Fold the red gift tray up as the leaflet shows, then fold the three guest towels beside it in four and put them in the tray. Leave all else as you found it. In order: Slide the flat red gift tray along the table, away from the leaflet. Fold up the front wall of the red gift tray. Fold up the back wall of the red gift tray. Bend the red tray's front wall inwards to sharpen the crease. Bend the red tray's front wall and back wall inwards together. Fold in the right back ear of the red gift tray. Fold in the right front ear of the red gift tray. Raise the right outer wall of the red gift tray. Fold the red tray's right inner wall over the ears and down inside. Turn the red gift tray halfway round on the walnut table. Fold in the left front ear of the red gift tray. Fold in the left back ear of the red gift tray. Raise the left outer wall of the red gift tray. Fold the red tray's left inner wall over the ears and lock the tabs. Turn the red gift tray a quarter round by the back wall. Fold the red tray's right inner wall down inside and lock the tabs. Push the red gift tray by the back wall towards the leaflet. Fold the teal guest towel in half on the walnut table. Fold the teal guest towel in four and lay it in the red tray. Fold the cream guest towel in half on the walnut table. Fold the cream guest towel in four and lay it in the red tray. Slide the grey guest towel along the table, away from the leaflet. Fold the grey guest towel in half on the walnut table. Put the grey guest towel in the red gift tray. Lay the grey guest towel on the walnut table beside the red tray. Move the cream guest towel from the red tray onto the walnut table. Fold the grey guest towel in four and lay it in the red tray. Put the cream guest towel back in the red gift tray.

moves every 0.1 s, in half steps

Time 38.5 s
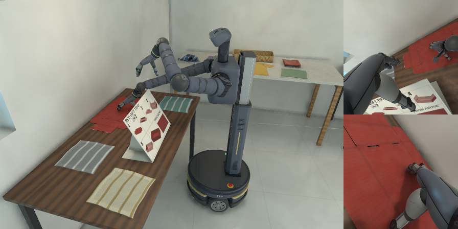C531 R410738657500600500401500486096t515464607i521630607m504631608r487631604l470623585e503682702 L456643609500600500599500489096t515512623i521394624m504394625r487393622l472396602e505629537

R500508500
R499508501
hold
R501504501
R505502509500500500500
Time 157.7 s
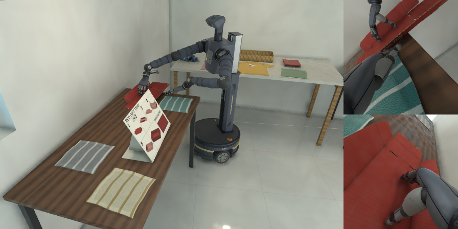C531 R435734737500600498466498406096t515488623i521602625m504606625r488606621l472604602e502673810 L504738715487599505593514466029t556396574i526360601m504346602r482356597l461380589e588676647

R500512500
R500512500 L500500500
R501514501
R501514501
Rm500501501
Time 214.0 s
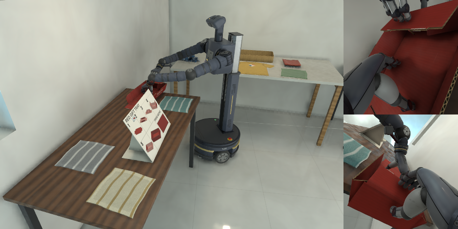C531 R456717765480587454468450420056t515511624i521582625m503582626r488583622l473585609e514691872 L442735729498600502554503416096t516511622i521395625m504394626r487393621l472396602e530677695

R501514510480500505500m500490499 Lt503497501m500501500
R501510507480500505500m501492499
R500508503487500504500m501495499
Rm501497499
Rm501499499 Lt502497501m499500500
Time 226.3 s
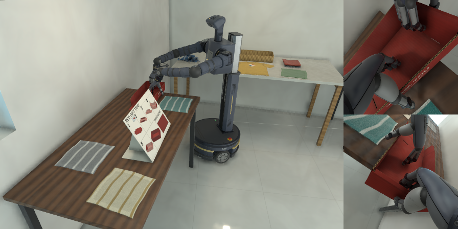C531 R457729766500600500472500404018t516534623i521566625m504568625r488567621l473566610e503681857 L461732726520597489586477455095t515508624i521399626m504399625r488398622l472400605e538665677

Rt500507498i500494499m500497499
Rt500508498i500494499r500499500l500499500
Rt501509498i500494499m500498500r500498500
R499502499t501510497i499493498m500497500l500499500 Lm501494500
Rt501511497i499492498m500497500l500498500
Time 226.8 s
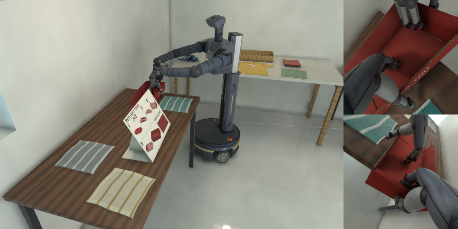C531 R457729767500600500472500404012t516537622i521563625m504564624r488565621l473564609e503681857 L461732726520597489586477455095t515508624i521399626m504399625r488398622l472400605e537665677

Rt501512496m500497499r500498500 Lt500499500
Rt501513495i500492498m500497499l500498500
Rt502515495i500492498m500497499r500498499
Rr500498499l500499500
Rl500499500
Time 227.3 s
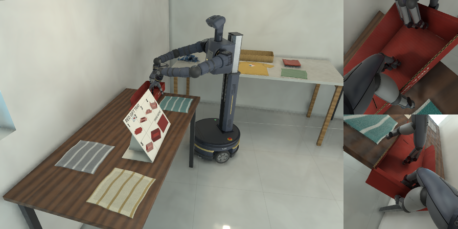C531 R457729767500600500472500404007t516539622i521560625m504561624r488562621l473562609e503681858 L461732726520597489586477455094t515507624i521399626m504398625r488398622l472400605e537665677

Rt501510497i500494498m500499500 Lt500501501m501494501
Rt500506498i500496499r500501501
Rt500502500i500498500m500501501
Rt499500500i499500500m500502501
Rt500499500i500501500 Lm501497500
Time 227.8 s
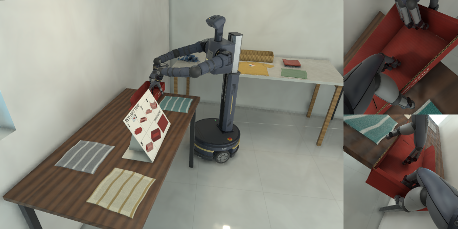C531 R457729767500600500472500404009t515537623i521560625m504562624r488563621l473561609e503681857 L461731726520597489586477455096t515508624i521399626m504395626r488398622l472400605e537665677

Rt500498500i500501500
Rt500498500m500501500 Lm501499500
Lm501500500
Rt501504499 Lm500501500
Rt501508498i500496499m500499500r500499500
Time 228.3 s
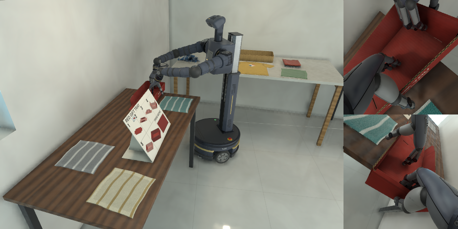C531 R457729766500600500472500404014t515534623i521562625m504564625r488563621l473561609e503681857 L461731726520597489586477455096t515508624i521399626m504395625r488398622l472400605e538665677

Rt501513496i500493498m500497499 Lm500502501
R497504500500498500500t502521492i500488496m500494498r500497499 Lm500503501
R497504500t503527487i499485494m500493497r500496499
R497504497500498500500 Lm501504501
R497504497t503525488i499486494m501495498l499498500
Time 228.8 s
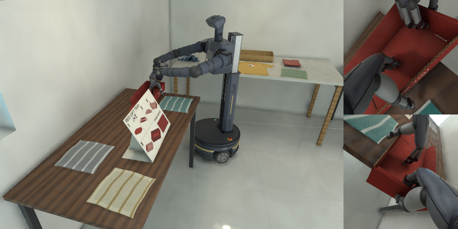C531 R457729767500600500474500404004t515540622i520559624m504560623r488560621l473561609e503681857 L461731726520597489586477455096t515508624i521399626m504395625r488398622l472400605e537665677

Ri500486495r500498499 Lt500499500m501505501
hold
Rt503524488 Lm501506501
Rl501499499 Lt500498500
R499504499 Lt500496501m501506501
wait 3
L510490496t500500499i500497499m501502501r500497500l500497498
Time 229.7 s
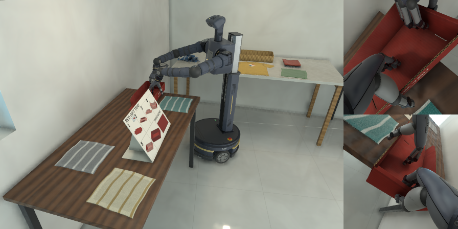C531 R457729767500600500474500403004t516541622i522559625m505560623r488560621l473559609e503681857 L461732726521597489586477455092t515505624i521398626m504399625r488398622l472400605e537665677

L517470495m501501502r500498500
L514442495500502500500t500505499i500496499m500495501r500496500l499496498e511464482
L509428492501504501500t500504500i500501500m499497499r500501500l499498499e511460482
L495428477504512507500t500505500i500501500m499496499r500499500l499497498e513470479
R499504499 L483440458508520512500t500501500m499499499r500501500l500499500
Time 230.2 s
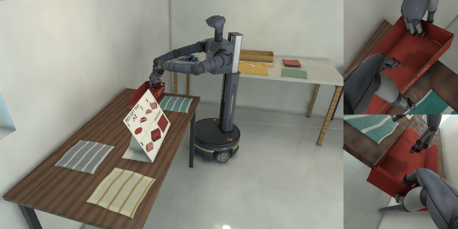C531 R456730767500600499474500403004t516541622i522559625m505560624r488560621l473559609e503681857 L463716722517598490584480449096t515510623i521400626m504396626r488395622l472398603e541658672

R496498490 L471450440511524515500
R494496481 L466462431511526515500t500497501i500498500m500503500r500503500l500501501
R490498468 L464472438509526513500t500493502m500501500r500503500l500502501
R487500457t502525489i498484494m500493498e487492457 L464478449510526510500t500495501i500500499m500504500r500503500l500501501
R486500450 L463486458508526509500t500496501i501500500m500501500r500504500l500503502
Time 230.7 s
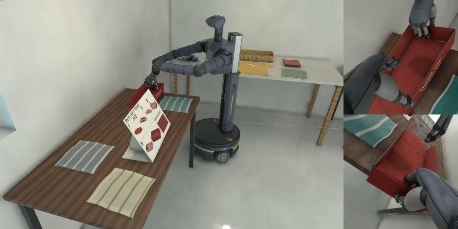C531 R454729759500600500474500403004t516541622i520559625m504560624r488560621l473559609e502681851 L453707707504600497570495429090t515504625i521400626m504399625r488398622l472398604e543660669

R486500447 L465492462508524509500t500487502i500506502m500504501r500503500
R488500454 L478498477505514506500t500498500i500502500m500501500
R489502461 Lt500488501i499508501m500504500
R493504471 Lt501481500i500511501m500506500
R497506479 Lt501476500i500510500m500507500
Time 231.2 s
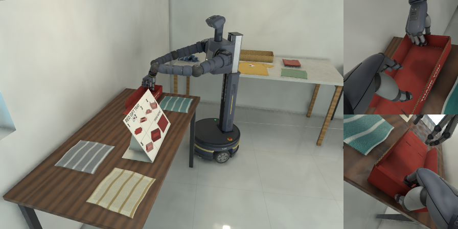C531 R451729749500600500474500404003t515541623i519559625m504559624r488560620l473559609e500680839 L449706703500600500564500423062t516486627i521414629m504405626r488401622l472402606e540661673

R498506489 Lt500514498i501489497m500498500
Lt499523498
Lt499512498i500494498m500508499r500513500l500507503
R499506501 Lt500504499i500501499m500503500r500505500l500502501
Lt500505499i500498499m500497499r500497500l500497499
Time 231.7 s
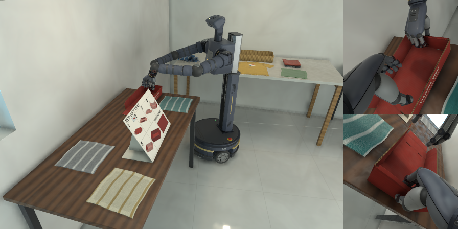C531 R451729748500600499474500403003t515541623i519559625m504559624r488559620l473559609e500680837 L449706703500600500564500423076t515498625i521406626m504408626r488408622l472406607e540661673

L499500499m500492500
R499508501
R499512501 Li500499500
R500514503
R500516503
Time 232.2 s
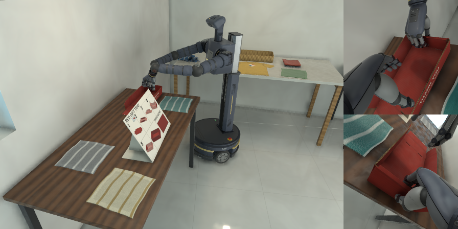C531 R451729748500600499474499404003t515541623i519559625m504559624r488559620l473559609e500680837 L450706703500600500564500423089t515505624i521401625m504402625r488401622l472402606e540661673

R500518503
R500520503
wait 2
R499516501
R499512499
R497508497
R497506497t501519491i500487495m500494497r500499500
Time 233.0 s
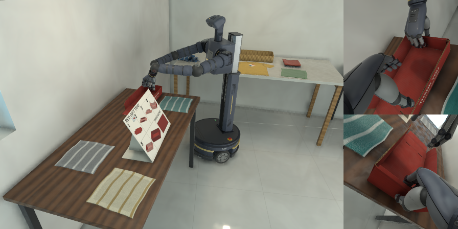C531 R451729747500600499474499404003t515541623i519559625m504559624r488559620l473559609e500680837 L449706703500600500564500423089t515505624i521401625m504402625r488401622l472402606e540661673

R499504499t500507497i500495498m500498499
Rt500499500i500501500m500501500r500501500l500501500
Rt500498500i500502500m500502500r500503500l500503500
Rt501500500i500501500m500501500r500502500l500502500
Rt500499500i500502500m500502500r500502500l500502500
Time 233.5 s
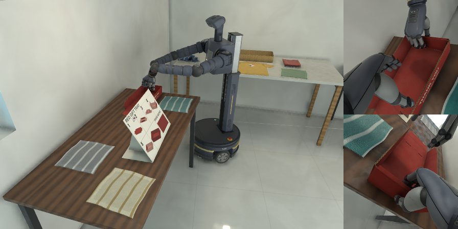C531 R451729747500600500474500404009t515538623i519562625m504561624r488561620l473561609e500680836 L449706703500600500564500423089t515505624i521401625m504402625r488401622l472402606e540661673

Rt500497500i500503500m500504500r500503500l500503500
Ri500503500r500501500l500503500
Rt500497500i500502500m500503500
hold
Rm501500500
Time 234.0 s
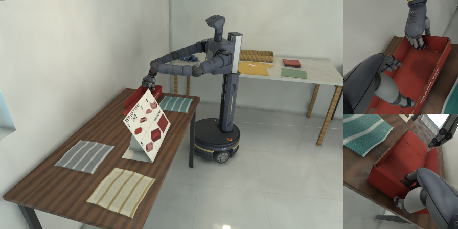C531 R451730747500600500474500404017t515534623i519566625m504566624r488563621l473564609e500680836 L449706703500600500564500423089t515505624i521401625m504402625r488401622l472402606e540661673

Rt500501499m500499500r500499500
Ri499499499m500497500
Rt500497501i501500500m499502501r500502501l499500501
Rt500502500i502497499m500501500r500501501
Rt501508498i502494499m500500499
Rt501514496i500492498m500497499r500499500
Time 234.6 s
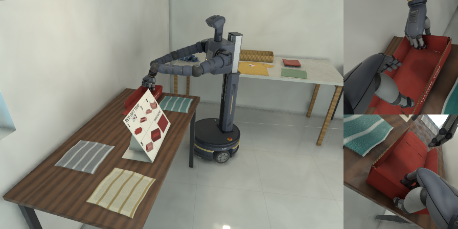C531 R451730747500600500474500404017t515533623i521565625m504566624r488564622l472564610e500680836 L449706703500600500564500423089t515505624i521401625m504402625r488401622l472402606e540661673

Rt501512497r500498499
Rt500507498
Rt500501500i500497499r500499500l500498500
R503496500t500497501i500498500m500500501r500501501
Rt500495502i500499501m500501501
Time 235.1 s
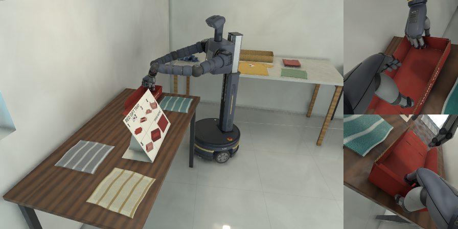C531 R451730747500600500474500404009t515539622i521563624m504564624r488563621l472563610e500680836 L449706703500600500564500423089t515505624i521401625m504402625r488401622l472402606e540661673

Rt500496502
Rr500499500l500499500
Rl500498500
R500500500
Ri500498499 Lt502499501i500499500
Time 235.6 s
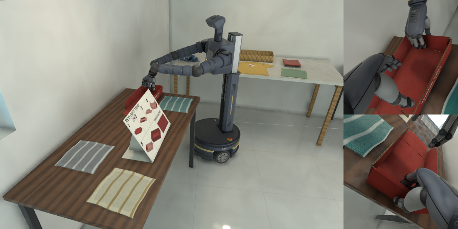C531 R451729747500600500474500404015t515534624i521564626m504564625r488562622l472560610e500680837 L449706703500600500564500423089t515505624i521401625m504402625r488401622l472402606e540661673

Lt527483501i501490497m500493500r500498499
Lt552455491i502476490m500475497r499488497l498495498
Lt555429471i504467481m500461488r498478493l495490494
Lt525418455i504470479m500457479r495461480l490480485
Lt494434459m501475485r496468480l490481483
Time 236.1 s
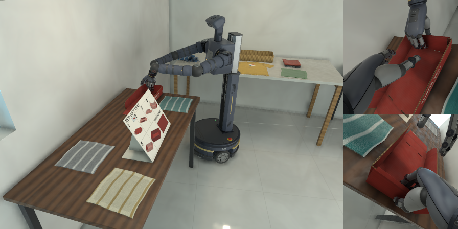C531 R451729747500600500474500404016t515534624i521564625m504564625r488562622l472560610e500680836 L449706703500600500564500423049t577424591i525365605m504356610r484368609l465387596e540661673

Lt481461475i502491492m501488491l494488488
Lt490487491i501496496m500497497r499494494
Lt495500504i501504504m500516511r500504504l499500500
Lt492509512i502514512m500570518r502540521l501512510
Lt483515516i503520516m501604484r506590507l509557515
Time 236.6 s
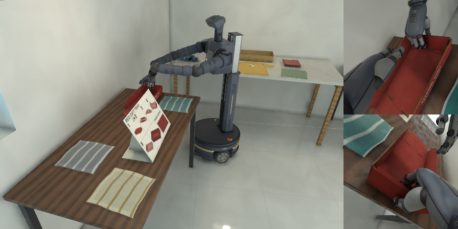C531 R451729747500600500474500404016t515534624i521564625m504564625r488562622l472560610e500680836 L449706703500600500564500423007t557405585i528368608m504397626r484382616l462388595e540661673

Lt476517513i502522514m501585447r507597461l516581485
Lt480514507r505561442l514564456
Lt487505500i500509505l509525455
Lt495503500i499505503l503502477
Lt499503502m500500494r500499494l501499493
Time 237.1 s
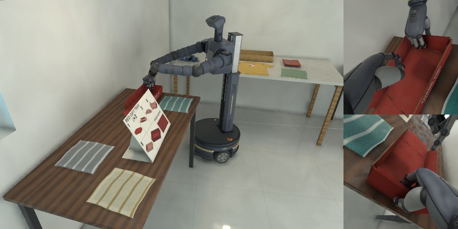C531 R451729747500600500474500404016t515534624i521564625m504564625r488562622l472560610e500680836 L449706703500600500564500423000t532420593i529389621m505460568r491463563l478463557e540661673

Rt500501500i500499500 L510502499503498503500t500503502r500499495
Rt500501500i500499500 L535506497507488507500i500501500
Rm500499501r500498500l500502500 L558510495512480513500t500501500
Rt500507498i500496499m500499500r500497500l500501500 L564512498515478513500e589510425
Rt501515495i500492498m500497499 L556512508515478513500e576508443
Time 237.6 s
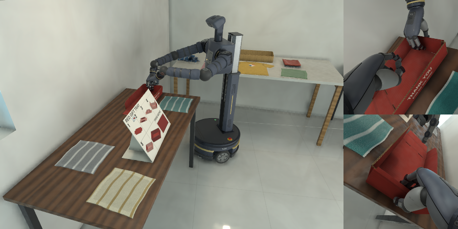C531 R451729747500600500474500403014t515534624i521564625m504564625r488561622l472562610e500680836 L460709703490599508574512434000t533422595i529390621m506460564r491462558l478462555e554664660

Rt502522491i500488496m500495497r500497499 L547514527512478513500e562504458
Rt502518493m500496498r500496499 L544518547509478513500e549504471
Ri500489496m500497499r500495498l500499500 L541518565509478513500e535506481
Rt501512495 L541520577508478512500
L535522576510480510500
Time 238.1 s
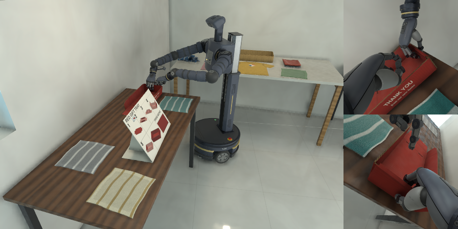C531 R451729747500600500474500403005t516541622i521560625m504561624r487559621l472561610e500680836 L471713718476596512583527452000t533422595i529390621m506460564r491462558l478462555e566666653

Rt501513495 L526522569510482510500
L518522557505486509500
L514520547503490506500
L510522540501490504500
L507520531500492503500
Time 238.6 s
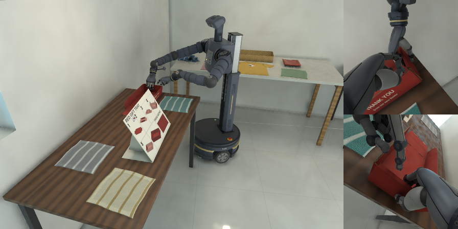C531 R451730747500600500474500403005t516541622i521560625m504561624r487559621l472561610e500680836 L475719732469594513586534462000t533422595i529390621m506460564r491462558l478462555e565677656

L504510516501496501500
L501502504
hold
hold
L499504499
L499508499
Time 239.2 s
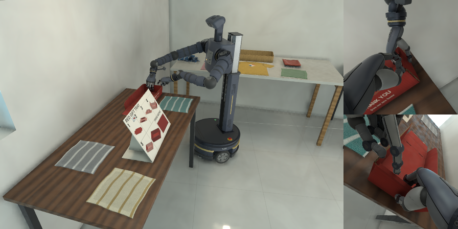C531 R451730747500600500474500403005t516541622i521560625m504561624r487559621l472561610e500680836 L475720733469594514587534463000t533422595i529390621m506460564r491462558l478462555e565679657

L500510500
L501508499
R500500500 L500508500
L500508500
R500502500 L500508500
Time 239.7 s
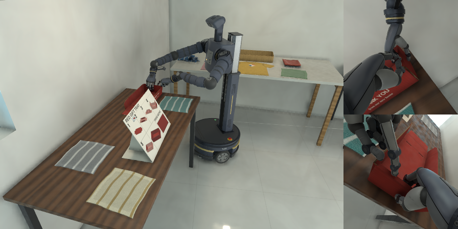C531 R451730747500600500474500404005t515541622i521560625m504561624r487559621l472561610e500680836 L475723733469594514586534463000t533422595i529390621m506460564r491462558l478462555e565680657

L500508500
L500510500
Rt501512496m501497499l500499500 L500510500i500502501
R501500499 L501512499i500503502
L500514500i500504502
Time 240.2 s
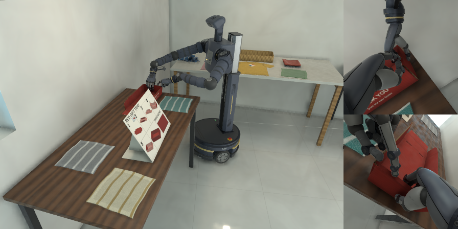C531 R451730747500600500474500404005t515541623i521560625m505560624r487559621l472560610e500680836 L475724733468594514586535463000t533422595i529387620m506460564r491462558l478462555e565681657

L500512500i500506502
R500502500t502513495i499489497m500497499r501496498
hold
Li499507503
hold
L500512500i499508503
L500516500i499509504
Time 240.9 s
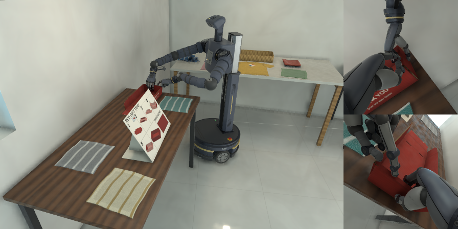C531 R451730747500600500474500404004t515540623i521560625m505560624r488559621l472560610e500680836 L475724733467593515586537464000t533422595i529387620m506460564r491462558l478462555e566682657

R500504500 L500518500i499510504
L500520500
R500506500 L500522500i499511504
Rt502514495i499489496m500496499l500499500 L500522500i499512504
hold
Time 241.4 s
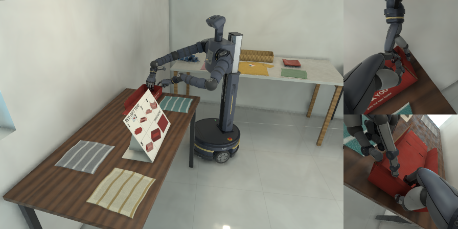C531 R451730747500600500474500404004t515540623i520560625m504560624r488559621l472559610e500681836 L475724733465593515585538464000t533422595i528387620m506460564r491462558l478462555e566683657

Li500512504
Li500513504
Li500514504
Rt502511496i500492497m500497498r500498499 Li499515505
R500502500t501504499i500497499m500499499r500499500 Li499515505
R500500500t500499500i500501500m500501500r500501500l500501500
Rt500498500i500502500m500502500r500502500l500503500 Li499516505
Rt500497500i500503500m500503500r500503500l500504500 Li499517505
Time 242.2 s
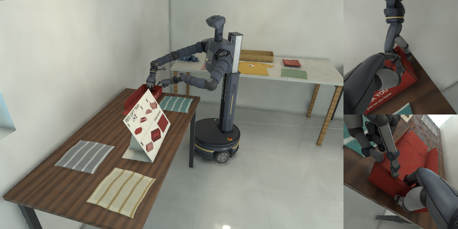C531 R451730747500600500474500403009t515538623i520562625m504562624r487561621l472561610e500680836 L475724733465593516585538464000t533422595i529387620m506460564r491462558l478462555e566683657

Rt500497500i500503500m500504500r500504500l500504500
Li499518505
Ri500501500
L501522499
Li499518506
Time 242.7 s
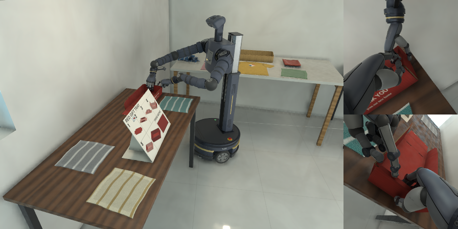C531 R451730747500600500474500404015t515536623i520566626m504566624r487564621l473564610e500680836 L475724733465592516585538464000t533422595i529388620m506460564r491462558l478462555e566683657

Ri500499499
Rm500499500 Li499519506
hold
Rr500499500
Ri499498500
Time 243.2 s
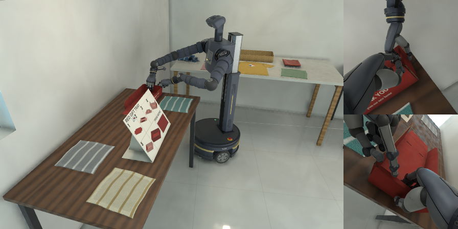C531 R451730747500600500474500404015t515536623i520566625m504565625r487564621l473564610e500680836 L475724733465592516585538464000t533422595i528389622m506460564r491462558l478462555e566683657

Li500518504
hold
Li500517504
Li500518504
R497502503
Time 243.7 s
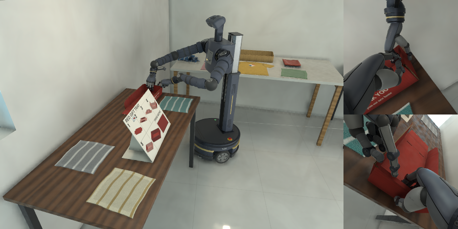C531 R451730747500600500474500404014t515536623i519565625m504565624r487564621l472564610e500680836 L475724733465592516585538464000t533422595i529389621m506460564r491462558l478462555e566683657

R496504501i501498500
R496504501
Li499519505
Ri500498499
hold
Rt500501501i501499500m500497501r500496500l500494500
Ri501501500
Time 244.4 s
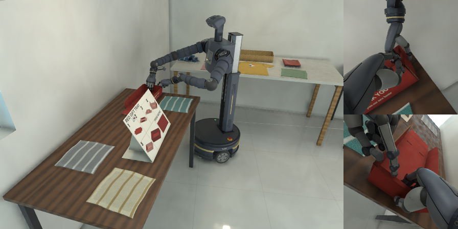C531 R451730747500600500474500404014t515536624i521565625m504565625r487563621l472563610e500681836 L475724733465592516585538464000t533422595i529389621m506460564r491462558l478462555e566683657

Rt500502501m500501501r500501500l500494500
Ri500501500m500502500l500494499 Li498520505
Rt501510497i499494499m500496499r500499500l500503499
Rt503521491i499488497m500492497r500498499l501503499
Rt504529486i499484495m500490497r500497499
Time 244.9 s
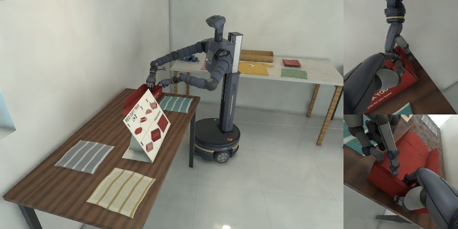C531 R451730747500600500474500403010t515539624i521564625m504563625r487562621l472560609e500681836 L475724733465592516585538464000t533422595i528390621m506460564r491462558l478462555e566683657

Rt503527487r501496499l500499500 Li499520505
Ri500485495m500491497r501497499l500499500
Li500520505
Rr500498500l500499500 Li500520505
hold
hold
